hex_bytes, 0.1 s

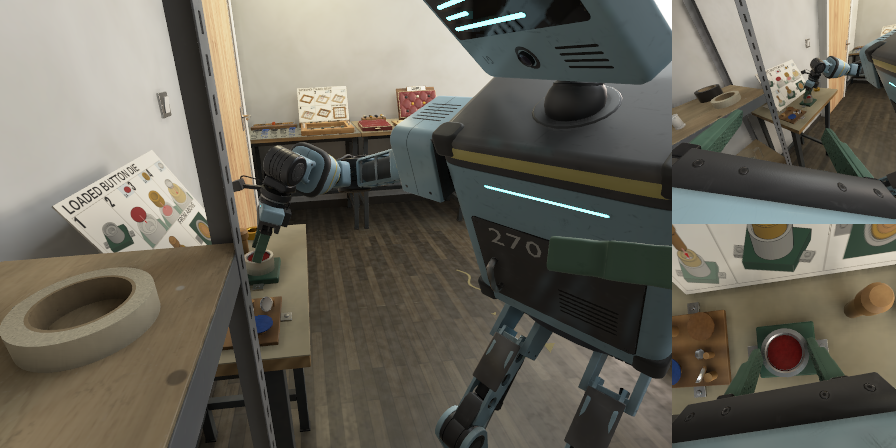R -199 385 746, -39 92 -8, -20 0 98, 62. L 174 135 228, -74 16 66, 65 42 63, 110. Base. Camera 449, -2 40 92, 100 5 0

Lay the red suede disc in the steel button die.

8138057BD800800800700800800800800800800000800800800
